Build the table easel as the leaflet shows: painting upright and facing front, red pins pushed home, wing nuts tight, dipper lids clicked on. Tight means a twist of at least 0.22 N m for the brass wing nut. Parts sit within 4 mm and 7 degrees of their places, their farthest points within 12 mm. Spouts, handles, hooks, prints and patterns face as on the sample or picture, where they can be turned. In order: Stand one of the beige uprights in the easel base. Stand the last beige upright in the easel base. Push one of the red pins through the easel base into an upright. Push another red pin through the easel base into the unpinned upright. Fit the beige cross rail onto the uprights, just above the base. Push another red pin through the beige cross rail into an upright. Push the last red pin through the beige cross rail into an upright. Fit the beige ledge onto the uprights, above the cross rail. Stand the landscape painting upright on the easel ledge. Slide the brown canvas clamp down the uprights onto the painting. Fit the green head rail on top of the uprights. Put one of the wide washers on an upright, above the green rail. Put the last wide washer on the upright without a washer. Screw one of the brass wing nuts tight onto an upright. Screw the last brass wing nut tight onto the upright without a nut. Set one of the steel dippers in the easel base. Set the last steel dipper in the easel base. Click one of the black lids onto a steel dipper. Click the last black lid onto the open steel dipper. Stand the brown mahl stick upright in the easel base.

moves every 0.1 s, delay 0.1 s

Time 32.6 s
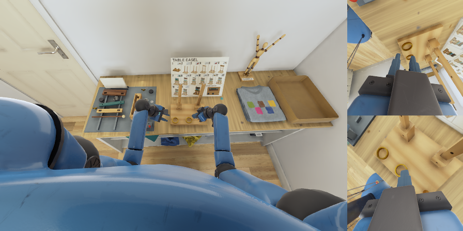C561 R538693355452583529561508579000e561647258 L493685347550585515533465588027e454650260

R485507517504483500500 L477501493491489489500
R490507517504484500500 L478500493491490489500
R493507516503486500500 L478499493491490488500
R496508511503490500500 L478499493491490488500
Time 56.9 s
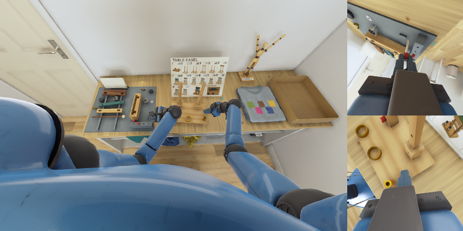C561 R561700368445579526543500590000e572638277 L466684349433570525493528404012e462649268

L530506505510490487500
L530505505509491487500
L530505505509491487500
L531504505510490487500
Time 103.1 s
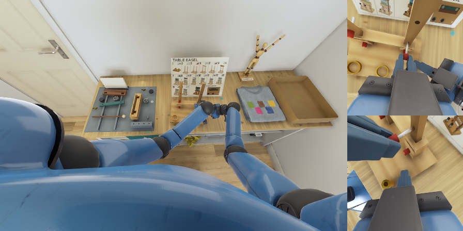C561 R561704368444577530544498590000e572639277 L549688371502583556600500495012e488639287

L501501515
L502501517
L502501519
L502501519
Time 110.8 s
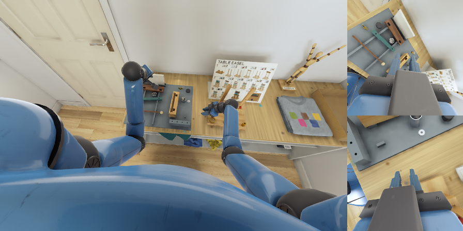C561 R558700368450582528538492592026e569640275 L468630383507577564575454547027e458643291

R487501504507489487500
R487500504507490487500
R486499504507490486500
R486499504507489486500
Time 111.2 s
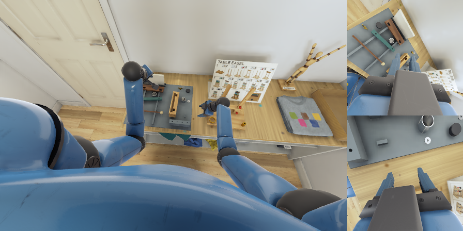C561 R552701370463588530517475595066e564641274 L468630383507577564575454547027e458643291

R487499504507489487500
R487498504507489487500
R487497504507489486500
R486496505507490486500
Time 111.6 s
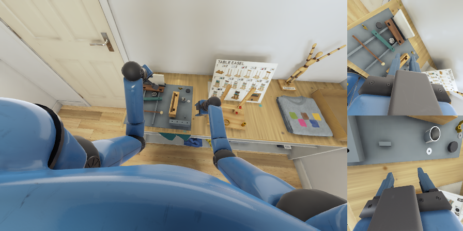C561 R546700372477591534494464593066e559642272 L468630383507577564575454547027e458643291

R486496505507490487500
R486495504507489487500
R486495503507489487500
R486496503507489487500
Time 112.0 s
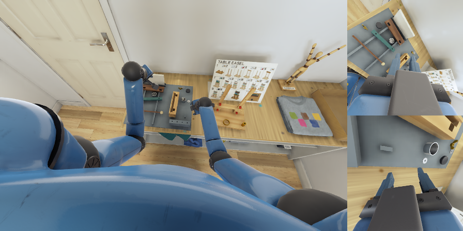C561 R540699374488591540474458587066e555643270 L468630383507577564575454547027e458643291

R486496503507489487500
R485495504507489487500
R485494504507489487500
R485494503507489487500
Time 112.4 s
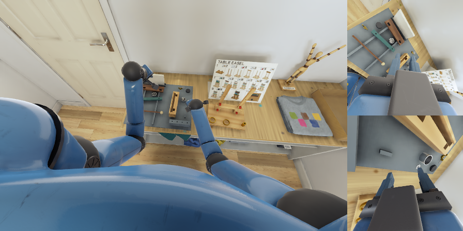C561 R533697375500587550449457574066e551643268 L468630383507577564575454547027e458643291

R485494503507488487500
R485494503507488486500
R484494504507489487500
R483493504507489487500
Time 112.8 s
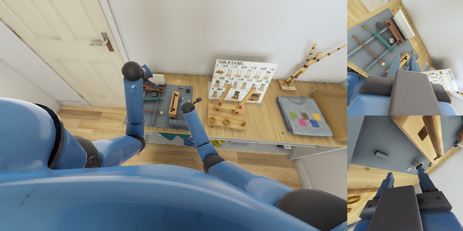C561 R527694377508580559428463559066e548643266 L468630383507577564575454547027e458643291

R483492504507489487500
R483492504506489487500
R482491504506489487500
R481490504507489487500
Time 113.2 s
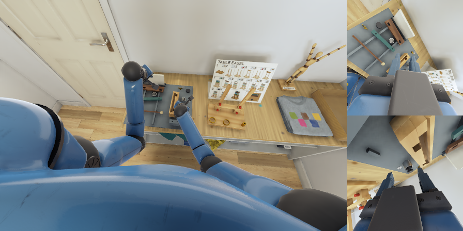C561 R519691379512572569413474542066e545643266 L468630383507577564575454547027e458643291

R480490504508489486500
R479492504507489486500
R479497504506490488500
R481503503506491490500
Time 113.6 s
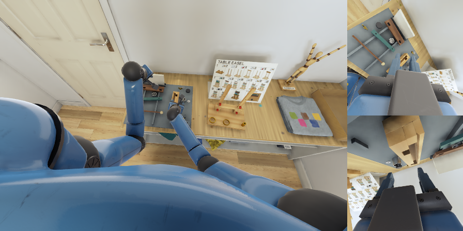C561 R511687380514562577404488527066e541643265 L468630383507577564575454547027e458643291

R488509501504494493500
R495511500502497497500
R499507500
hold
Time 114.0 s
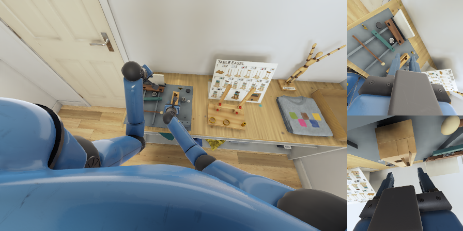C561 R505690381512554583401500515066e539642266 L468630383507577564575454547027e458643291

R500500499
hold
R500500500
hold
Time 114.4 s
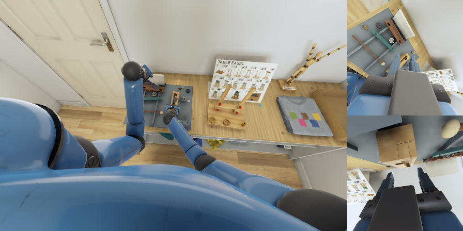C561 R504691381512554583401499515066e539642266 L468630383507577564575454547027e458643291

R500503500
R500509500
R499517500
R499524500499500499500
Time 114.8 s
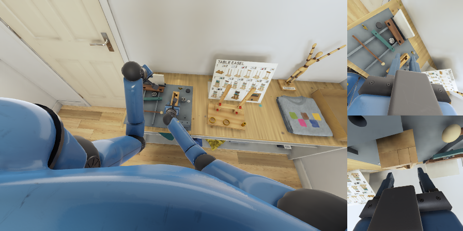C561 R504694382512554583401499515066e538641267 L468630383507577564575454547027e458643292

R499524499
R499518499
R500512499
R500505500
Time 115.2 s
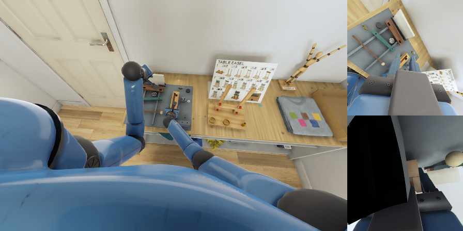C561 R504703381513555583401500515066e536639270 L468630383507577564575454547027e458643291

hold
hold
R500500500500500500460
R500500500500500500460
R500500500500500500460
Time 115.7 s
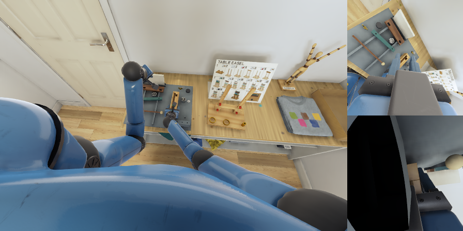C561 R504704381512555583401500515066e536639271 L468630383507577564575454547027e458643292

R501500500500500500460
R501500500500500500490
R500500500500500500490
R500500500500500500490
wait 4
R500493500
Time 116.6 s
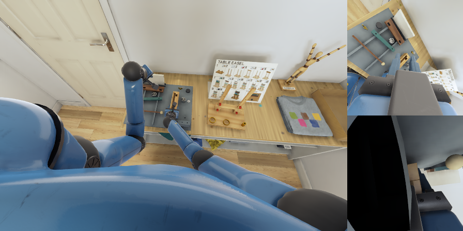C561 R504704381512555583401500515054e536639271 L468630383507577564575454547027e458643292

R500486500
R501474502501501501500
R502467501501503502500
R505468501500507505500
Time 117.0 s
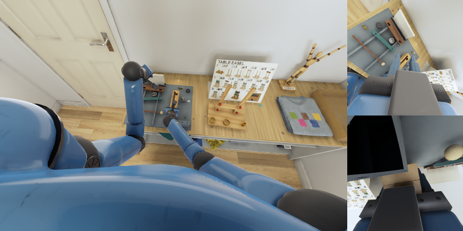C561 R504698381512556582401500515054e537640268 L468630383507577564575454547027e458643291

R507474502499511509500
R508481502498514511500
R508486502498514511500
R508489501498514511500
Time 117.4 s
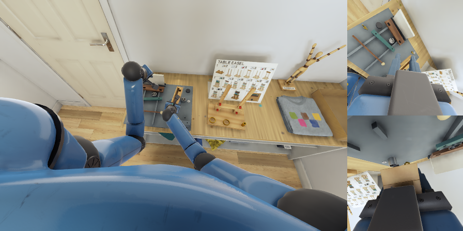C561 R506688382517559579404490528054e538641269 L468630383507577564575454547027e458643292

R508492500498514512500
R507492499498515512500
R507492499498515511500
R506493499498514511500
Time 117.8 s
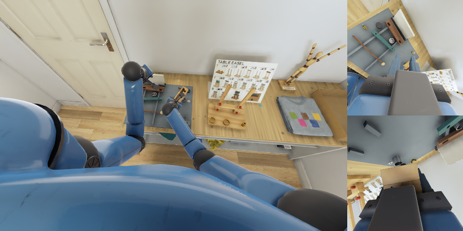C561 R510683382523566571418474551054e537639271 L468630383507577564575454547027e458643291

R506495498498515511500
R506494498498515510500
R505494498498515510500
R505494497498515511500
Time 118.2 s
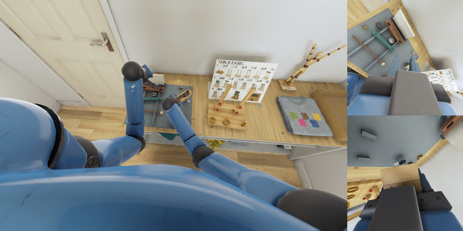C561 R513681382527573563437464569054e536637275 L468630383507577564575454547027e458643291

R504494496498515511500
R504494496498515510500
R504494496498515510500
R503494497498515510500
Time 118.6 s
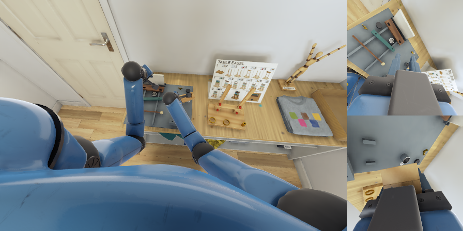C561 R515679380527580553462458583054e536635278 L468630383507577564575454547027e458643291

R502494497498515510500
R502494496498515510500
R502494495498515509500
R501493496497516509500
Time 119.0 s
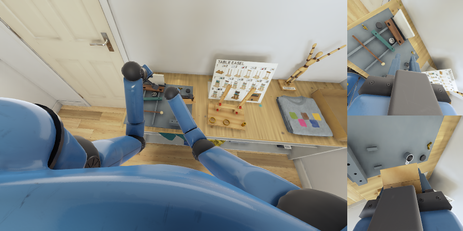C561 R516677379525586544489457590054e536633281 L468630383507577564575454547027e458643291

R501493496497516510500
R501494496497515510500
R501494496498515509500
R500493496498516509500
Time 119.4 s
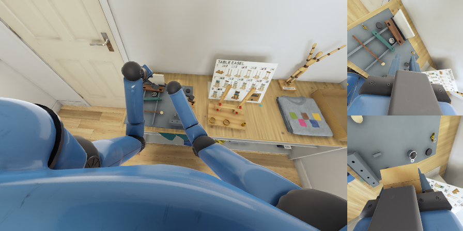C561 R517675377521592534517462591054e537631285 L468630383507577564575454547027e458643291

R500494496497516509500
R500493496496515509500
R500493496497515509500
R499493497497516508500
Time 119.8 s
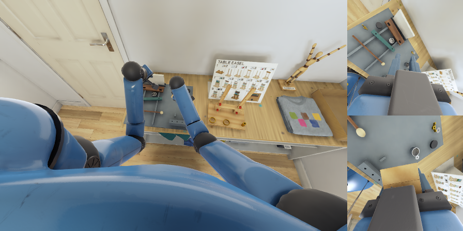C561 R517673376516595526541470586054e537629288 L468630383507577564575454547027e458643291

R499494497496516508500
R499493497496516509500
R499493497496516509500
R499493497496516509500
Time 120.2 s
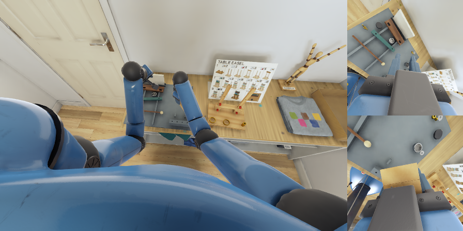C561 R516670374507598517567483572054e539627290 L468630383507577564575454547027e458643291

R499493498496516508500
R499492498496515508500
R498492498496515509500
R498493498496516509500
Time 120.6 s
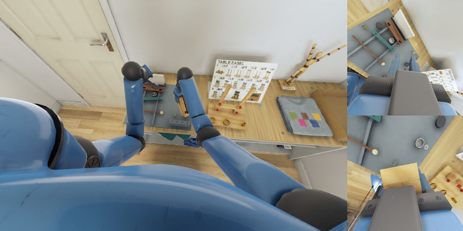C561 R516668373498599510582495557054e541626293 L468630383507577564575454547027e458643291

R498493498495516508500
R499492499495516508500
R499492500495515509500
R498492499494515509500
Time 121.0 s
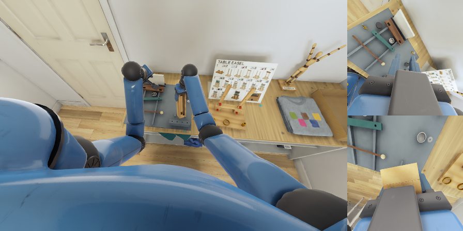C561 R515664373485599505594512532054e543625294 L468630383507577564575454547027e458643291

R498491499494516509500
R499491500494515508500
R499491500494515508500
R499490500494515509500
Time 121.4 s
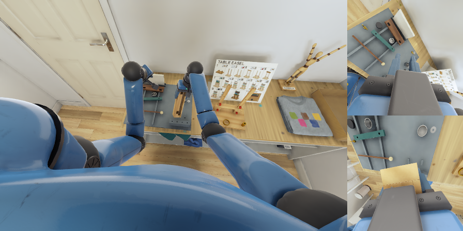C561 R514661373473596501596527507054e546624296 L468630383507577564575454547027e458643291

R499489500493515509500
R499489500493515509500
R499488501493515509500
R499488500492515508500
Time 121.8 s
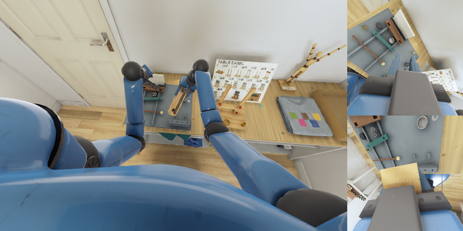C561 R514657373460592499590539482054e549624297 L468630383507577564575454547027e458643291

R500488500492514508500
R501487500492514509500
R501486501491514509500
R502486501491514508500
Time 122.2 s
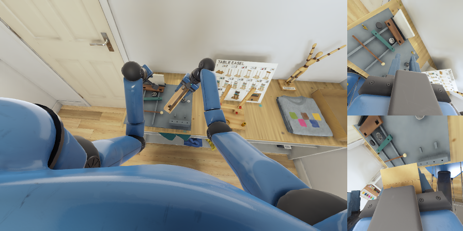C561 R514652373448586499578546457054e552624297 L468630383507577564575454547027e458643291

R501485500491514508500
R502485500491514509500
R502485500491512508500
R502490500494507505500
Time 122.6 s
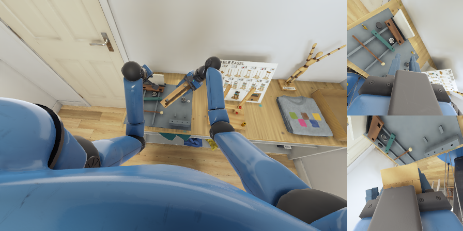C561 R514647374439579500562548438054e555624297 L468630383507577564575454547027e458643291

hold
hold
R499499499500500501500
hold
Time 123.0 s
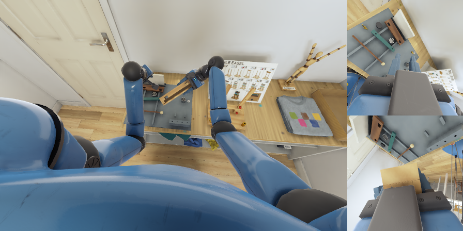C561 R515644374434576500554546429054e556624298 L468630383507577564575454547027e458643291

hold
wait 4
R500498499
hold
hold
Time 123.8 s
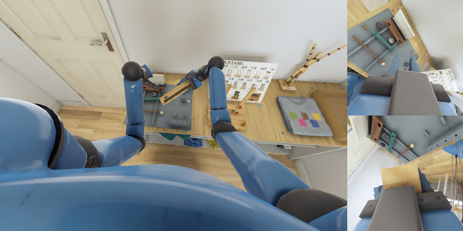C561 R515644374434575500553547429054e557624298 L468630383507577564575454547027e458643291

hold
R501492500495506504500
R503484500491511507500
R505481499489513508500
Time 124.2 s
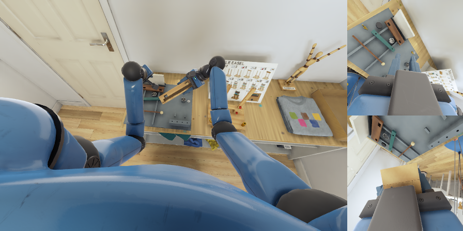C561 R515642374432574500550546426054e557624298 L468630383507577564575454547027e458643291

R505481498488513509500
R506480498488512509500
R506480498488511508500
R507479497487511508500
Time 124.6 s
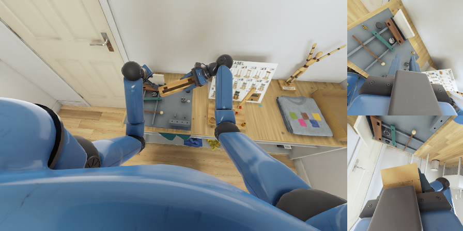C561 R517633373423564502526534410054e560624297 L468630383507577564575454547027e458643291

R507478496487511508500
R508478495487511507500
R508478494486510507500
R508479493487509506500
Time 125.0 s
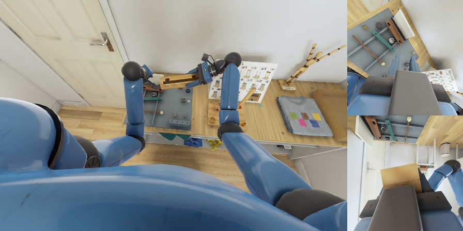C561 R520625372418557504509519402054e564625297 L468630383507577564575454547027e458643291

R508481493488508505500
R506486494491506504500
R504491496494504503500
hold
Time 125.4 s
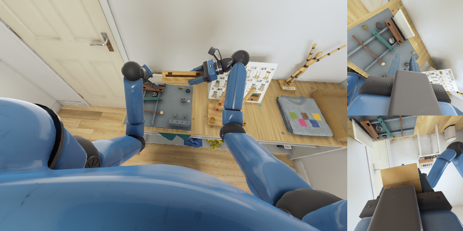C561 R523617369414551504496502400054e566625296 L468630383507577564575454547027e458643291

R500498500
hold
hold
hold
R500499499 B503494498
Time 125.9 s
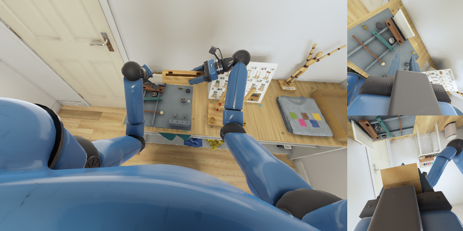C561 R524617369414550504495499400054e567625296 L468630383507577564575454547027e458643291

B507484495
B512472492
B516462490
B519452487
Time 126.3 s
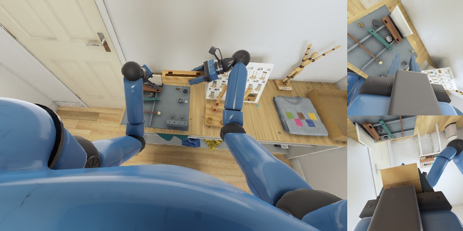C561 R525616369414551504495500400054e569625297 L469630383507576564575453547027e460643292

B522446484
B523443483
B524442483
B523443484
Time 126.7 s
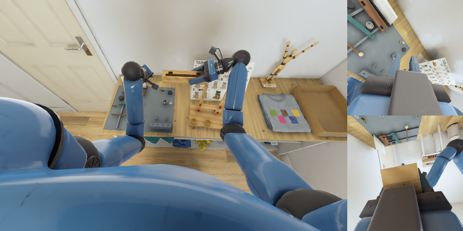C561 R524617369414550504495499400054e566625296 L468630383507577564575454547027e457643291

B522446485
B520451486
B517459487
B513468490
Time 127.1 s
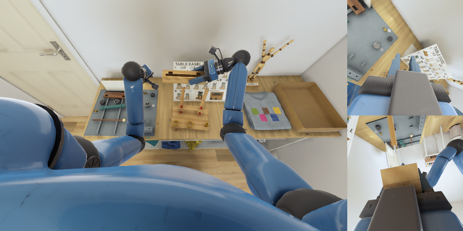C561 R524617369414550504495499400054e566625296 L468630383507577564575454547027e457643291

B509479494
B504490497
hold
hold
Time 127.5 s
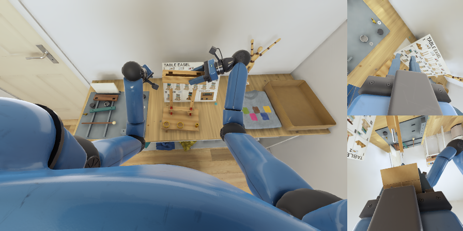C561 R523617369413550504495499400054e565625296 L467630383506577564575454547027e456643291

hold
hold
hold
hold
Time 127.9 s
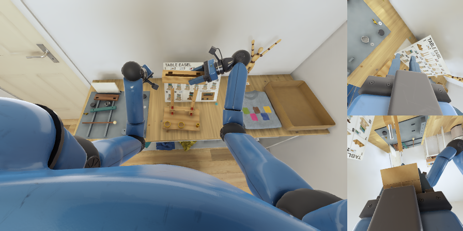C561 R524616369414551504495500400054e568625297 L468630383507577564575454547027e459643292

hold
hold
hold
R497502501501501502500
